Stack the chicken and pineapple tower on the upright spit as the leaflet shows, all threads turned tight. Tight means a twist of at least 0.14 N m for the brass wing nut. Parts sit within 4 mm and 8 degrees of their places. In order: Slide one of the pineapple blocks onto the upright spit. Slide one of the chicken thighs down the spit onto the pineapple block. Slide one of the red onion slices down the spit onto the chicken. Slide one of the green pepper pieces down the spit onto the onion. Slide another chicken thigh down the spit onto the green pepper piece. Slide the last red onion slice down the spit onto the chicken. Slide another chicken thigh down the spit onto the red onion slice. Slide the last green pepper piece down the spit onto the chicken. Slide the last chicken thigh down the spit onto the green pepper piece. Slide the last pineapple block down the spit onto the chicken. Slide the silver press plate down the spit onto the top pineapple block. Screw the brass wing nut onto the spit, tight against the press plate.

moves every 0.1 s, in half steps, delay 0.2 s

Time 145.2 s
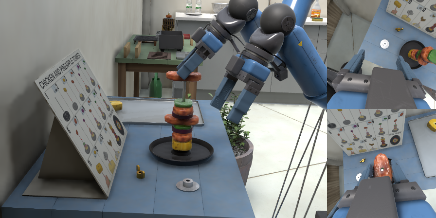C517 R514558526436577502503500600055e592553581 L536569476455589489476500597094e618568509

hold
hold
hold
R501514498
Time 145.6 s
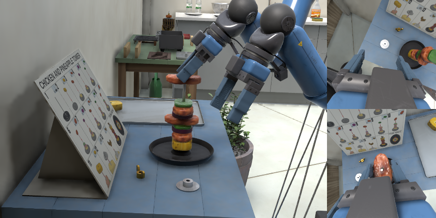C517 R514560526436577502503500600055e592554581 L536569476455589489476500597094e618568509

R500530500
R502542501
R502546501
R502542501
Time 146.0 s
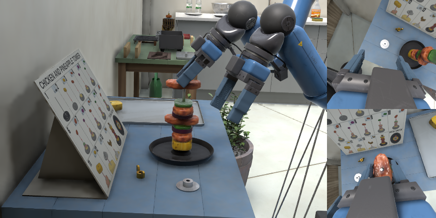C517 R514565526436577502503500600055e593555583 L536569476455588489476500597094e618568509

R500528500
R500516500
R500506500500500500516
hold
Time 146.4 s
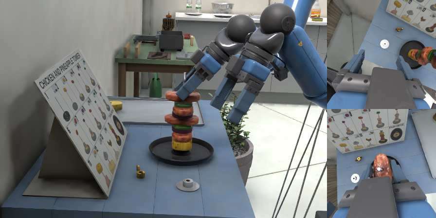C517 R514572526436577502503500600055e595557585 L536569476455589489476500597094e618568509

hold
hold
hold
hold
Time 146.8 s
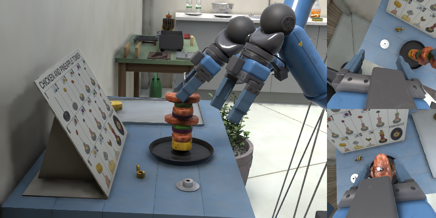C517 R514572526436577502503500600071e595557585 L536569476455588489476500597094e618568509

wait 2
R514484499
R527468499
R537456502500498500500
R542450512500494500500
R535452540500488500500
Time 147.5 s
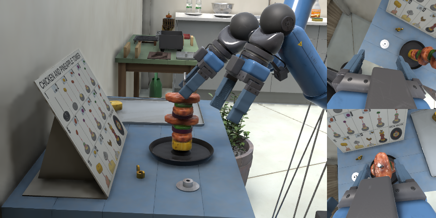C517 R518568526436577502503500600071e596557585 L536569476455589489476500597094e618568509

R520462569501484498493
R498482590500482497500
R477500596500484497500
R463512594501486498500
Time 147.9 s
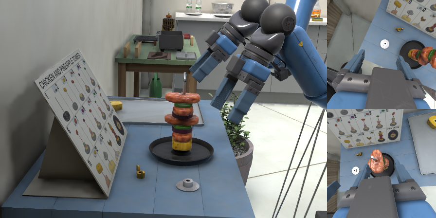C517 R524559536436577495493500600071e599562593 L537569475455588489476500597094e618568509

R455518590501488498500
R451522587501488498500
R449524582501490498500
R446526580501492498500
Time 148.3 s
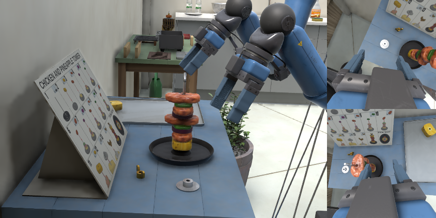C517 R515562557438578488482500598064e599565605 L536569476455588489476500597094e618568509

R443526580501492498500
R440528578501492498500
R440530575501492498500
R439530572500494500500
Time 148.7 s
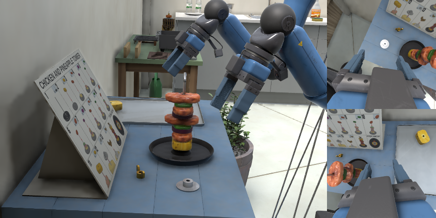C517 R503567574441579485475500597064e596566613 L537569476455588489476500597094e618568509

R439530572500494500500
R437532572501494498500
R436534569501494498500
R435534568500494500500
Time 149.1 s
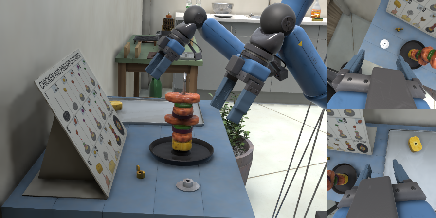C517 R489574590442580481470500595064e591565618 L537569476455588489476500597094e618568509

R435536568500496500500
R435538565501496498500
R434540562501496498500
R433542561500496500500
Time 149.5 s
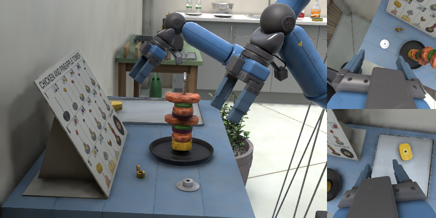C517 R474582605444580479466501594064e581561623 L536569476455588489476500597094e618568509

R434544560502496501500
R442544553503496500500
R453544544
R470538527500498500500
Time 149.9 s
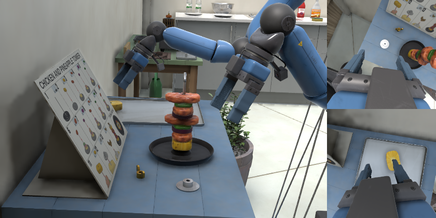C517 R460592619445581478462500593064e570554628 L536569476455588489476500597094e618568509

R485528511
R495514503
hold
hold
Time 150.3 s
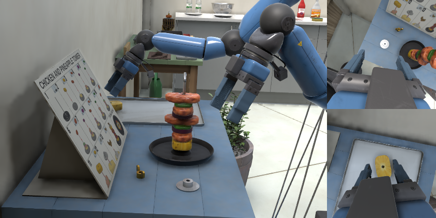C517 R454600624446581477461500592064e565550630 L536569476455589489476500597094e618568509

R501500498
hold
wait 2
R500514497
R500532497
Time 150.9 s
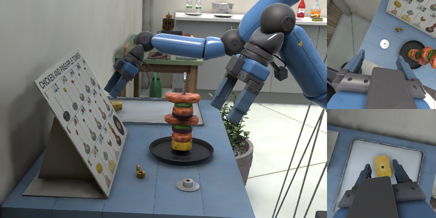C517 R454600624446581477461500592064e565550630 L536569476455589489476500597094e618568509

R500542500501498498500
R500542500
R500538500
R500530500
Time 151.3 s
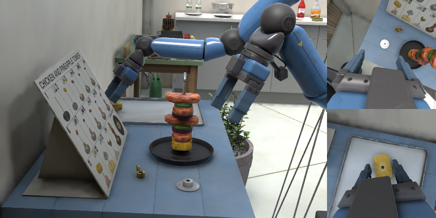C517 R454607623446581477460500592064e564549630 L536569476455588489476500597094e618568509

R500514500
hold
hold
R502500501500500500488
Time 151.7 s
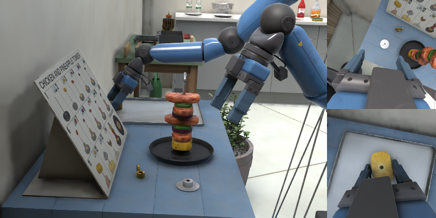C517 R454612623446581477460500592064e563548630 L536569476455588489476500597094e618568509

hold
R500500500
hold
hold
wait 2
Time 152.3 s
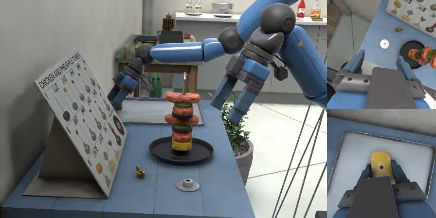C517 R454612624446581477461500592055e563548630 L536569476455588489476500597094e618568509

hold
R504486493500496500500
R509470484500490500500
R516456472499484502500
R525450458499480502500
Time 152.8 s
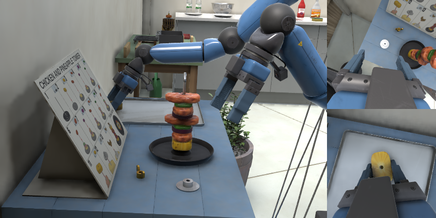C517 R454611622447581476458500591054e564549630 L536569476455589489476500597094e618568509

R532448446500478500500
R532450443500480500500
R528460451500484500500
R522470461500488500500
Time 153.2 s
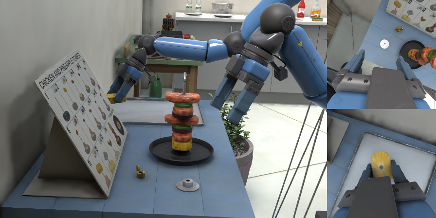C517 R460600613451581468445500584054e569553627 L536569476455589489476500597094e618568509

R512484479500492500500
hold
hold
hold
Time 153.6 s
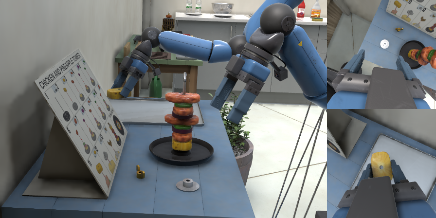C517 R464595606453581465439499579054e571554626 L536569476455589489476500597094e618568509

R513484482498494499500
R525468461498488499500
R535458443500484500500
R542450431500480500500
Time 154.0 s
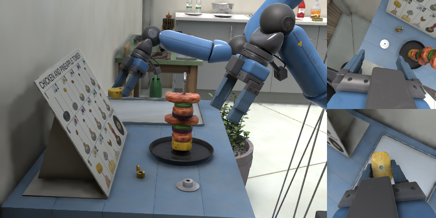C517 R466592602455581462435500576054e572555625 L536569476455589489476500597094e618568509

R547446422500476500500
R549446421500476500500
R549446421500476500500
R549446421500476500500
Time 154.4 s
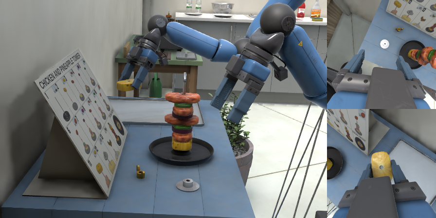C517 R476581586462581456424500565054e575557620 L536569476455589489476500597094e618568509

R549446421498476499500
R550446422498476499500
R550446422500476500500
R550448422500476500500
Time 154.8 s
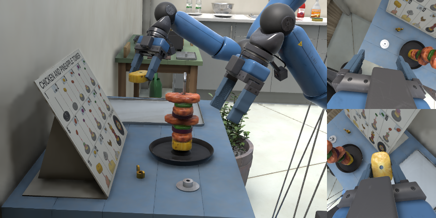C517 R487569569471581449413500550054e575556614 L536569476455589489476500597094e618568509

R549448421498476499500
R550450422498476499500
R551452420500474500500
R551452420499474502500
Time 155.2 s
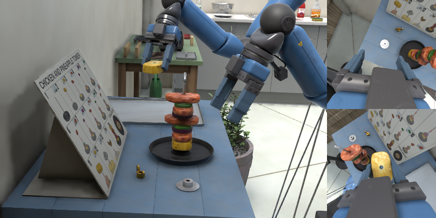C517 R498558551481581445406500534054e573553607 L536569476455589489476500597094e618568509

R554456420499474502500
R555464419498474499500
R550484425498476499500
R543504437500478500500
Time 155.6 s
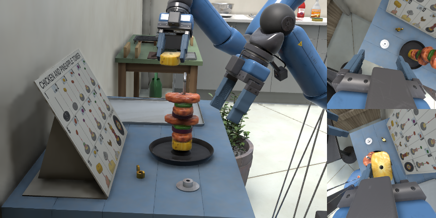C517 R510549534492581442401500514054e571550597 L536569476455589489476500597094e618568509

R528520461500486500500
R512524486
R503516500
hold
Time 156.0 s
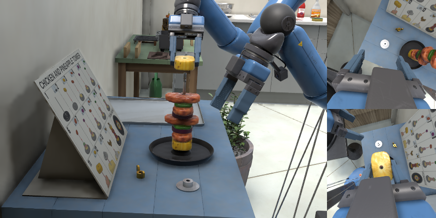C517 R517552524498581442400500504054e574550594 L536569475455589489476500597094e618568509

R500500500
hold
hold
hold
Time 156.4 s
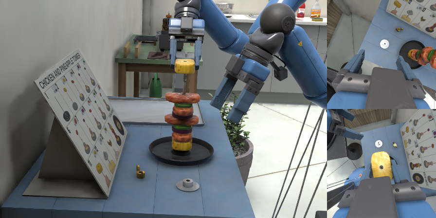C517 R517553524498581441400500504054e574550594 L536569476455588489476500597094e618568509

hold
R500500503500498500500
R503504503
R503506503
R502506501
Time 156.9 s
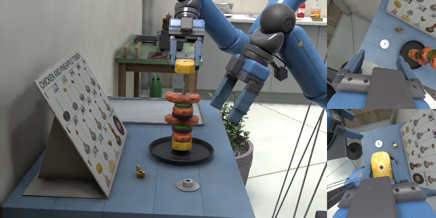C517 R517553524498581441400500503054e574550594 L536569476455588489476500597094e618568509

R502506501
R502506501
R500506500
R500506500
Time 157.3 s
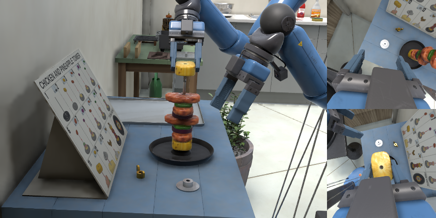C517 R517555525498581441400500503054e575551595 L536569476455589489476500597094e618568509

R500508500
R500510500
R502510501
R502508501
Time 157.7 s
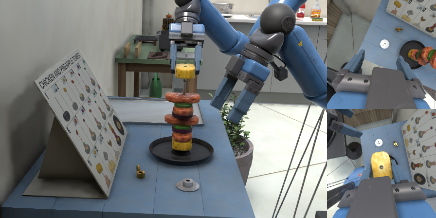C517 R517557525498581441400500503054e575551595 L536569476455589489476500597094e618568509

R502508501
R500510500
R500510500
R500508500
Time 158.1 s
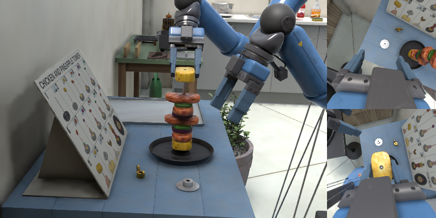C517 R517559525498581441400500503054e576552596 L536569476455589489476500597094e618568509

R500508500
hold
hold
hold
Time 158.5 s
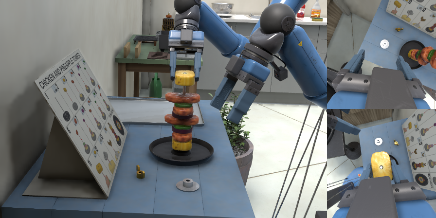C517 R517561525498581441400500503054e577553596 L536569476455589489476500597094e618568509

R502516501
R502534501
R502536501
R500528500
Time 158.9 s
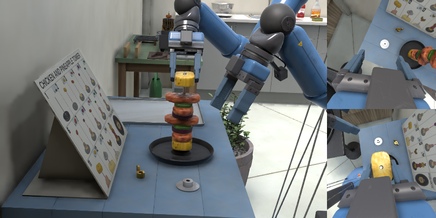C517 R517564525498581441400500503054e578554597 L536569476455588489476500597094e618568509

R500516500
R500506500500500500515
hold
hold
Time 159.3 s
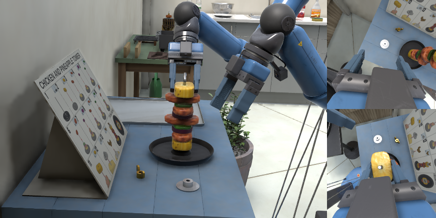C517 R517569525498581441400500503054e579555598 L536569476455589489476500597094e618568509

hold
hold
R502500501
hold
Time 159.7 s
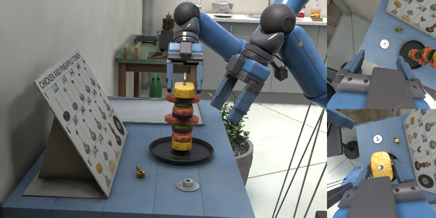C517 R517569525498581441400500503069e579555597 L536569476455589489476500597094e618568509

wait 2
R501484511 L493514502501504498500
R499466526 L485532503500508497460
R491456539 L476548503501514496460
R480456549500502500500 L469562503501518493460
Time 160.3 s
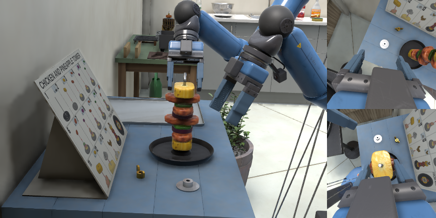C517 R517566527498581441400500503069e579555598 L535572476456589490479500598094e619568509

R455470559501504498500 L463572503501520493460
R432492566503506500500 L459578505501522493461
R423522558506508500500 L459580505501522493500
R424548541506512500500 L461578503499522492500
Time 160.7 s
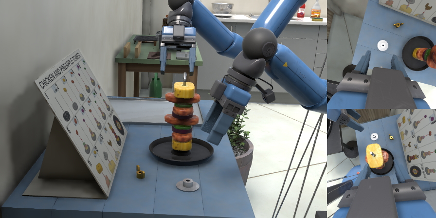C517 R508560540497582442400500506069e572552602 L527587476460591498494500600054e617568508

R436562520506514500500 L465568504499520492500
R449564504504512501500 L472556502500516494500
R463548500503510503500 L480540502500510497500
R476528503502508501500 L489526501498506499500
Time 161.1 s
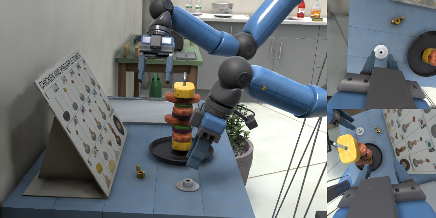C517 R493572545493584446401501514069e568549604 L519603477465594503509500600036e611566506

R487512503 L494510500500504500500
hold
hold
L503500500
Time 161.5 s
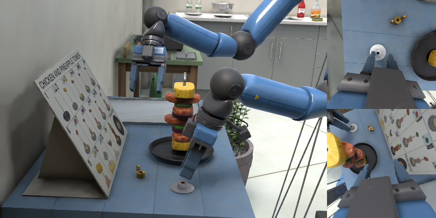C517 R490576546491584447402500518069e567549604 L517606477466594504512500599036e610565506

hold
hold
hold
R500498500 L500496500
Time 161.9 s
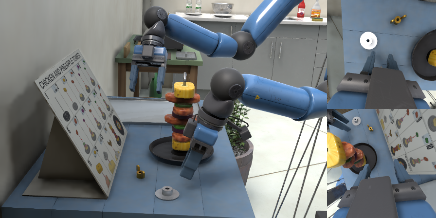C517 R490576546490584447402500518069e567549604 L518607477466594504512500599036e610565506

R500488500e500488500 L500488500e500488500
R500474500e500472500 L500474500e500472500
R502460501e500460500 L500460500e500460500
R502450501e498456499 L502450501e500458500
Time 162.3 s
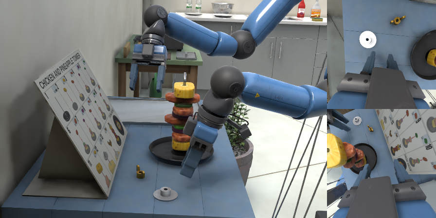C517 R490573546490584447402500518069e567546604 L517604477466594504512500599036e610563506

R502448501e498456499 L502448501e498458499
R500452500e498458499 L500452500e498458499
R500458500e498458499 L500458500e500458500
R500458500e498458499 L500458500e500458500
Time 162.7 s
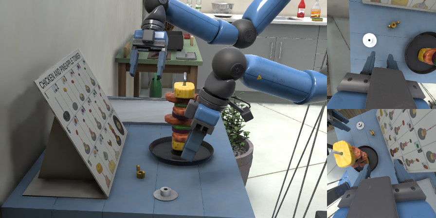C517 R490562546490584447402500518069e567536604 L518593477466594504512500599036e610553506

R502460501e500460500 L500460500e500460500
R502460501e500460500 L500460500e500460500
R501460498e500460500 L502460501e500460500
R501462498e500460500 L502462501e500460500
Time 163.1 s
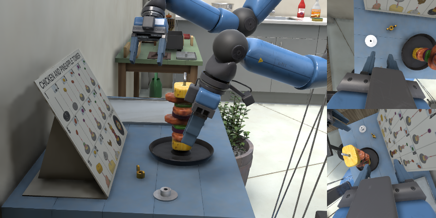C517 R490553546490584447402500518069e567527604 L517584477466594504512500599036e610544506

R500466500e502460501 L500466500e502460501
R500476500e502466501 L500476500e502464501
hold
hold
